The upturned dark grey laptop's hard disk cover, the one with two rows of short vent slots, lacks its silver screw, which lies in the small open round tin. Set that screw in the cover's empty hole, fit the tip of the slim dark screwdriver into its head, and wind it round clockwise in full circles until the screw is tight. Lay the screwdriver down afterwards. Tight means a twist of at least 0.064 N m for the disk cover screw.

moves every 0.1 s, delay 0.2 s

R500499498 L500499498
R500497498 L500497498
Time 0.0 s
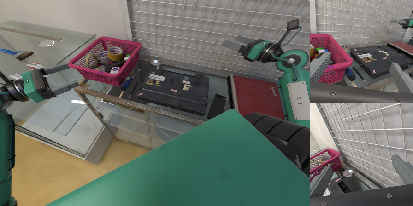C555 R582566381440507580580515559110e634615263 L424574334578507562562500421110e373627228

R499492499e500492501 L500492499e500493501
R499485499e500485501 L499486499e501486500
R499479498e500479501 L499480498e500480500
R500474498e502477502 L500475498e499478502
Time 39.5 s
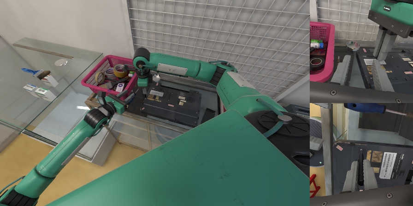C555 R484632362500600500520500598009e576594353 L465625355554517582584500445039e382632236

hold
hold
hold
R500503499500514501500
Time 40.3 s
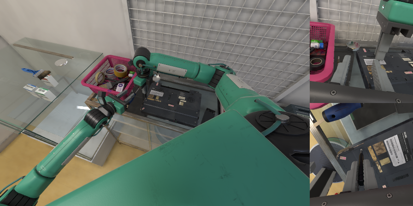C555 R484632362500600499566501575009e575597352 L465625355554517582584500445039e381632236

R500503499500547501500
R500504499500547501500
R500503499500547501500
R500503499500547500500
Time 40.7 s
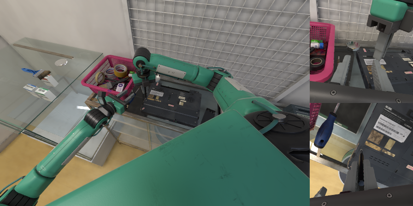C555 R484632362500600500599500516009e573602350 L465625355554517582584500445039e381632236

R500503499500547500500
R501504499500547501500
R501504499500547501500
R500503499500544500500
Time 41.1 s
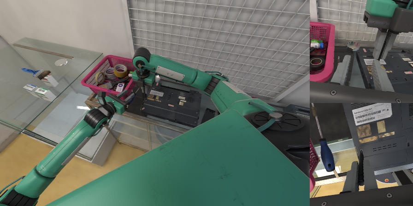C555 R484632362500600500586500449009e572607348 L465625355554517582584500445039e382632236

R500503499500533500500
R500504499500522500500
R501504499500517500500
R501503499500516500500
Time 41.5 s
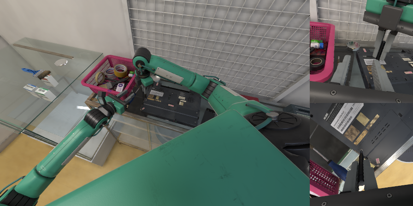C555 R484632362500600500547500412009e570611346 L465625355554517582584500445039e382632236

R501503499500516500500
R501504499500516500500
R501504499500510500500
R501504499500504500500
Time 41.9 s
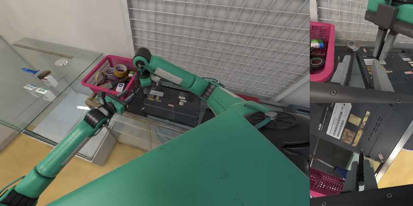C555 R485632362500600500525500403009e569613344 L465625355554517582584500445039e382632236

hold
hold
R500498499e500496503
R501497499500496500500e504488507
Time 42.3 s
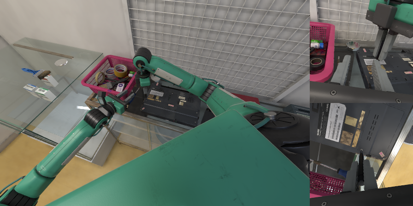C555 R485632362499600500518500402009e569613344 L465625355554517582584500445039e382632236

R500497499500476500500e513468517
R499497499500456500500e519448525
R500497499500447500500e515452521
R501498498500444500500
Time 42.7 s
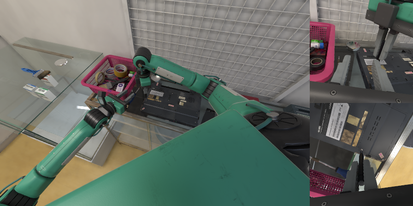C555 R484632362500600500541500409009e574601350 L466625355554517582584500445039e382632235

R500499498500444500500
R500499498500444500500
R500499499500445500500
R500499499500444500500
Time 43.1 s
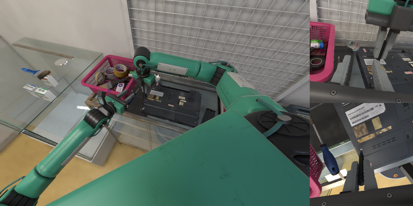C555 R484631362500600500595500468009e576592354 L466625355554517582584500445039e382632235

R500499499500444500500
R499499498500444500500
R500499498501444500500
R500499499500444500500
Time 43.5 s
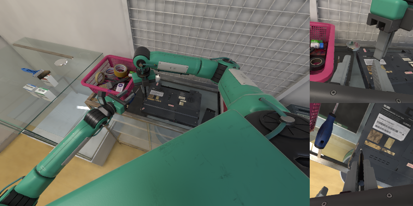C555 R484632362500600500587500548009e577588355 L465625355554517582584500445039e382632235

R500499498500444500500
R500499498500444500500
R501499499500444500500
R500498499500444500500
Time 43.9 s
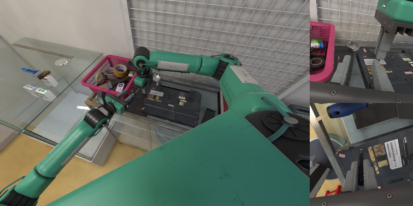C555 R484632362500600500522500597009e577584356 L465625355554517582584500445039e382632235

R500499499500444500500
R500499499500444500500
R500499499500444500500
R500499498500444500500
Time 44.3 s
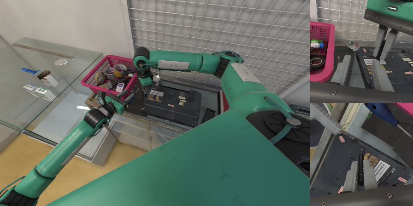C555 R485631362500600500443500582009e578581357 L465625355554517582584500445039e382632235

R500499499500445500500
R500499499500444500500
R500499499500444500500e499492502
R500499498501444500500
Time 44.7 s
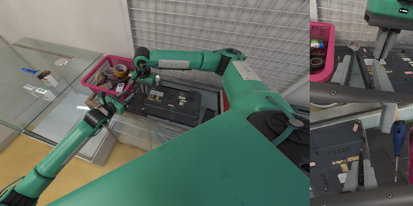C555 R485631362500600500401500513009e578578357 L465625355554517582584500445039e382632235

R500498498501444500500
R501499499500444500500
R500499500500444500500
R500499500500448500500
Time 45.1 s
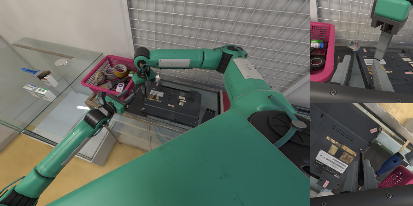C555 R485632362500600500424500436009e578576358 L465626355554517582584500445039e382632235

R500501498501467500500
R500502497501488500500
hold
hold
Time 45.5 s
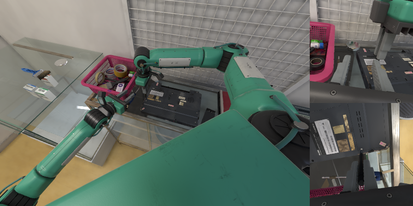C555 R485632362499600500473500404009e578575358 L465626355554517582584500445039e382632235

hold
R500500499
R500501500
R500503500
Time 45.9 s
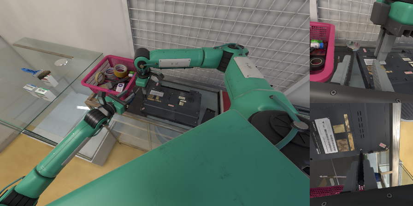C555 R485632362499600500474500404009e578575358 L465626355554517582584500445039e382632235

R500505499
R500505500500510500500
R500505500500528500500
R500504500500542500500
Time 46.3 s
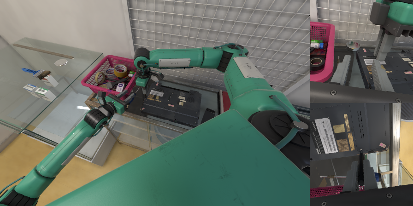C555 R484632362499600500472500404009e578575358 L465625355554517582584500445039e382632236

R500504500500547500500
R500504499500548500500
R500503499500548500500
R500503498500547500500
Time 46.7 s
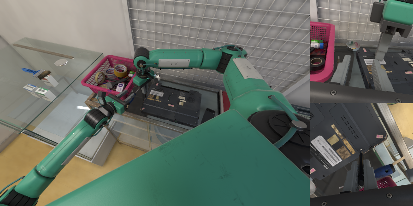C555 R484632363500600499423499437009e578577358 L465626355554517582584500445039e382632236

R500503498500547500500
R500503498500548500500
R500503498500548500500
R500503498500548500500
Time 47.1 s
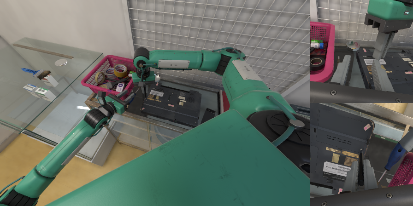C555 R484632362500600500400500501009e577580357 L465626355554517582584500445039e382632236

R501503498500547501500
R501502498500547501500
R501503499499548501500
R500503499499547500500
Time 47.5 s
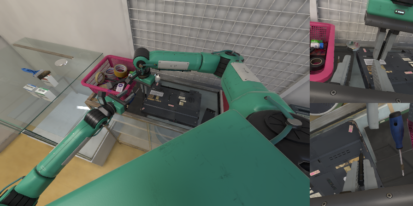C555 R485632362500600500424499565009e578583356 L465625355554517582584500445039e382632236

R499503498500548500500
R499502498500548500500
R499503499499547501500
R499503499499547501500
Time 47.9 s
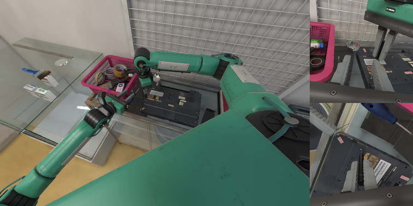C555 R484632362500600501484500599009e577586356 L465625355554517582584500445039e382632236

R499503498500547500500
R499503498500548500500
R500503498500548501500
R499503498500547501500
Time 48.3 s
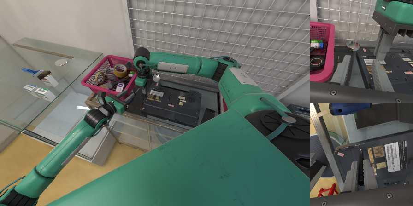C555 R484632362501600500551500586009e576589355 L465625355554517582584500445039e381632236

R499503498500547501500
R499503498500547501500
R500503499500548501500
R500503499500548501500
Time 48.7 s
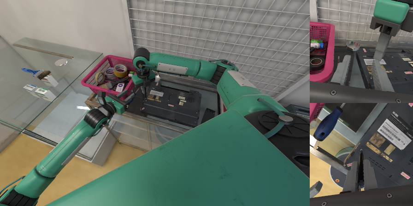C555 R484632362500600500594500534009e576593353 L465625355554517582584500445039e381632236

R500503499500548501500
R499503499500547500500
R499503499500547500500
R500504499500548501500
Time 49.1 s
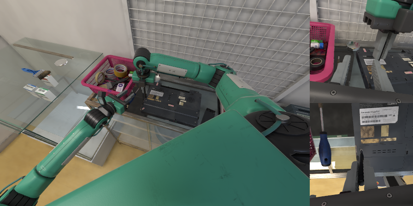C555 R484632362500600500596500473009e575596352 L465625355554517582584500445039e382632236

R499504499500547501500
R500503499500547501500
R500503499500545501500
R500503499500531501500
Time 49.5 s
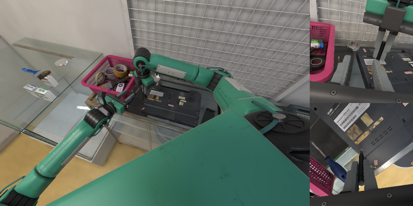C555 R484632362501600500550500413009e573602350 L465625355554517582584500445039e381632236

hold
hold
hold
hold
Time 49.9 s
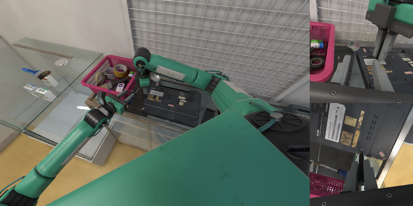C555 R484632362500600500517500401009e573604349 L465625355554517582584500445039e382632236

hold
hold
hold
hold
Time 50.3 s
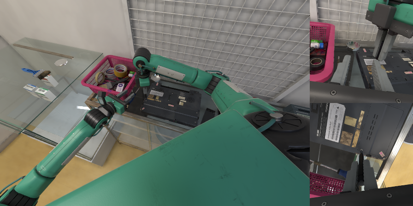C555 R484632362500600500517500401009e573604349 L465625355554517582584500445039e382632236

hold
hold
hold
R500498499
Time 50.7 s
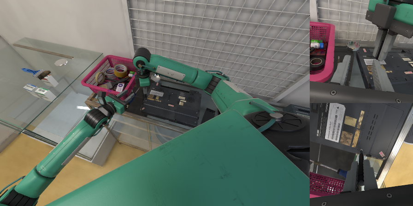C555 R484632362500600500517500401009e573604349 L465625355554517582584500445039e382632236

R499496499500497500500
R499496499500477500500e504483508
R500497498500456500500e507472512
R500498499500447500500e508467513
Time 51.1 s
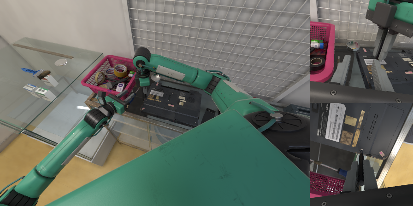C555 R484632362500600500523500403009e573601350 L465626355554517582584500445039e382632235

R500499499500445500500
R500499499500444500500
R501499499500444501500
R500499498500444500500
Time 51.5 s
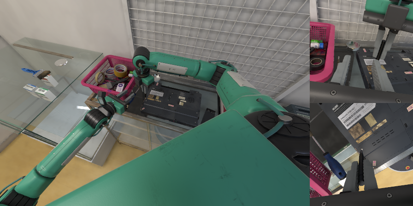C555 R484632362500600500585500447009e576591354 L465625355554517582584500445039e382632235

R500499497501444500500
R499499498501444500500
R500499499500444500500
R500499499500444500500
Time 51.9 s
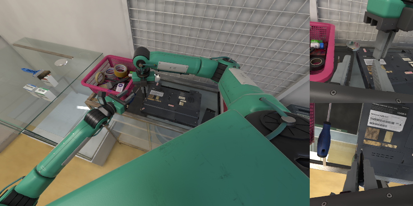C555 R484632362500600500596500527009e577587355 L466625355554517582584500445039e382632235

R500498499500444500500
R501499498500444500500
R500499499500444500500
R501499499500444500500
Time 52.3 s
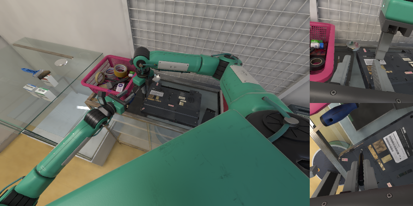C555 R484632362500600500544500590009e577584356 L465625355554517582584500445039e382632235

R500499499500444500500
R500499499500444500500
R500499499500444500500
R501499498501444500500e501491502
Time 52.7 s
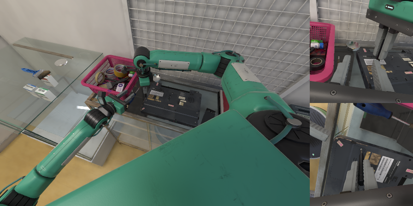C555 R484632362500600500463500593009e578581357 L465625355554517582584500445039e382632235

R501499498501444500500
R500498499500444500500
R500499499500444500500
R500499499500444500500
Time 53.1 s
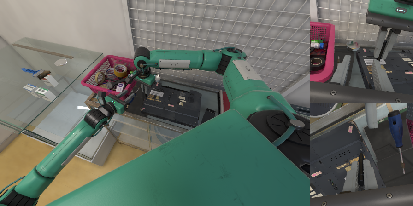C555 R485632362500600500406499535009e578577357 L465625355554517582584500445039e382632235

R500499499500444499500
R500499499501444500500
R500499498501444500500
R501499499500444500500
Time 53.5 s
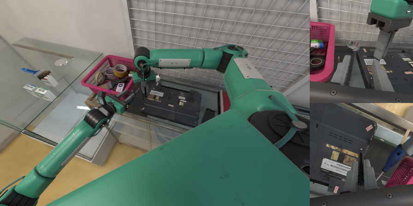C555 R485632362500600500407500464009e578576358 L465626355554517582584500445039e382632235

R499499499500448499500
R500500500500467500500
R500502499
hold
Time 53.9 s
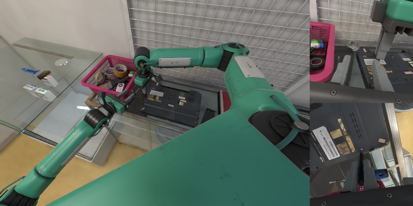C555 R484632362500600500468500405009e578573358 L465625355554517582584500445039e382632235

hold
hold
hold
hold
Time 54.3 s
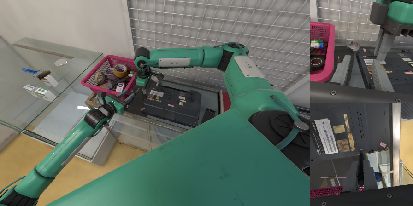C555 R485632362499600500472499404009e578574358 L465625355554517582584500445039e382632235

hold
hold
R500502499
R500504499500503500500
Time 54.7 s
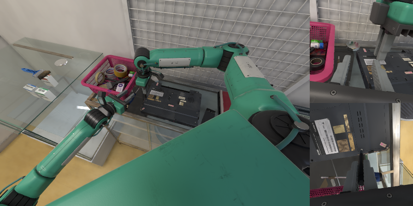C555 R485632362499600500472499404009e578574358 L465626355554517582584500445039e382632235

R500505499500519500500
R500505499500536500500
R500504499500546500500
R499504498500547500500
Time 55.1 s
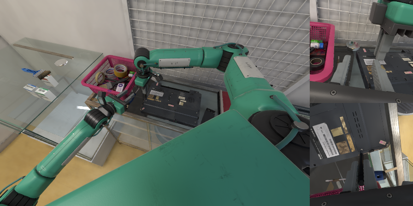C555 R485633363500600500447500415009e578575358 L465626355554517582584500445039e382632236

R499504498500547500500
R500503498500547501500
R500503498500548501500
R500503497500548501500
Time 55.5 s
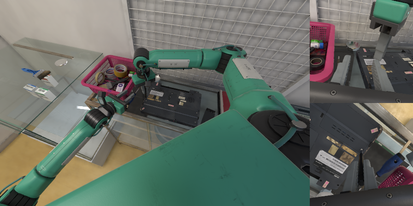C555 R485632362500600500405500469009e578577358 L465626355554517582584500445039e382632236

R500503497500547501500
R501503498499547501500
R500503498499547501500
R500503499499548500500
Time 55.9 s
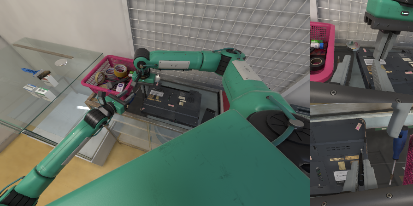C555 R485632362500600501407499537009e578580357 L465626355554517582584500445039e382632236

R500503499499548500500
R500503499499548501500
R499503499500547500500
R499503499500547500500
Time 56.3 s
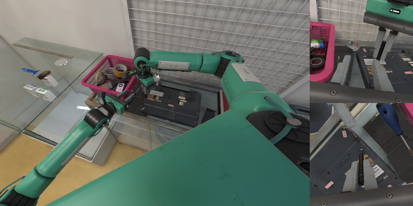C555 R485633362500600500453500588009e578583356 L465625355554517582584500445039e382632236

R499503499500547500500
R500503499500548501500
R500503498501548501500
R500503498501548501500
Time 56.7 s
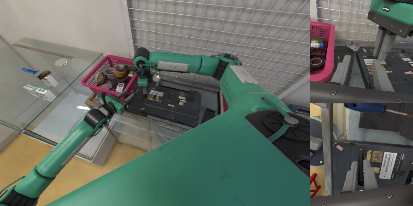C555 R485633362500600499520501598009e577586356 L465626355554517582584500445039e382632236

R499503499500548500500
R499503500499547500500
R500503499500547501500
R500503498501548501500
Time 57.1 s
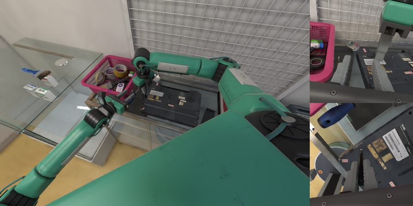C555 R484633362500600499578500562009e576589355 L465625355554517582584500445039e382632236

R499503499500548500500
R499503499500547500500
R500503499500547501500
R500504499500547501500
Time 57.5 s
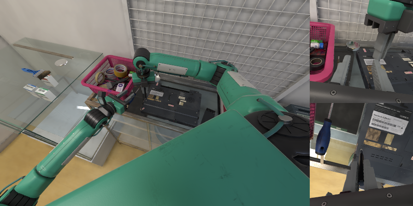C555 R484633362500600500600500497009e575593353 L465625355554517582584500445039e382632236

R499503499500548500500
R499503499500548500500
R500504499500547501500
R500504499500547501500
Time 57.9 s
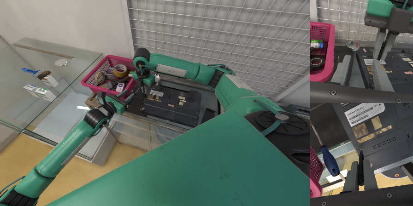C555 R484633362500600500575500434009e574597352 L465625355554517582584500445039e382632236

R501503499500548501500
R500503499500539500500
R500503499500520500500
R500503499500506500500
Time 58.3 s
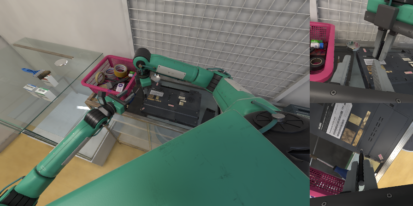C555 R484633362500600500520500402009e574602350 L465625355554517582584500445039e382632236

hold
hold
hold
R500498499
